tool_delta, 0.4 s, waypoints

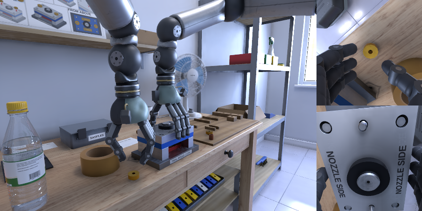R 25 171 589, 1 100 -1, 71 -1 -70, 118, tips 0 -69 145, 23 67 146, 0 67 147, -23 67 147. L -68 191 434, 4 100 1, -100 4 0, 36, tips 0 28 145, 23 -26 147, 0 -26 147, -23 -26 147. Base. Camera 1017, 0 15 99, 100 2 0

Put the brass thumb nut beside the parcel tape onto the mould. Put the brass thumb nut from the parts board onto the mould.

R500500486501499499501t500500500i500501500m500500500r500501500 L501501500500500500501t500500500i500500500m500500500r500500500 B499500500
